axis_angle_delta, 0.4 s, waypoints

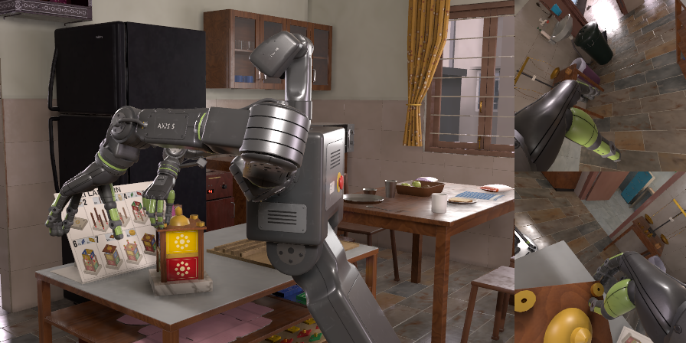R 468 -194 211, 0 0 -100, 3 100 0, 31, tips 15 24 124, 24 70 125, 6 70 125, -10 41 66, -21 39 60. L 314 399 326, 1 0 -100, -100 0 -1, 96, tips 15 12 123, 21 -106 124, 4 -106 125, -13 -107 122, -28 -104 102. Base. Camera -313 1326 574, 31 -94 -12, -95 -31 1

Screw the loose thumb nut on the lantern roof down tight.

right position: 0.0 0.2 -0.1; rotation: 0.01 0.00 1.00 54.1; gripper: 3.1; thumb: -0.1 0.0 0.0; index: 0.0 0.0 0.0; middle: 0.0 0.0 0.0; ring: 0.0 0.0 -0.1; little: 0.0 0.0 -0.1
left position: 0.1 0.0 0.0
base: 0.0 0.0 0.0
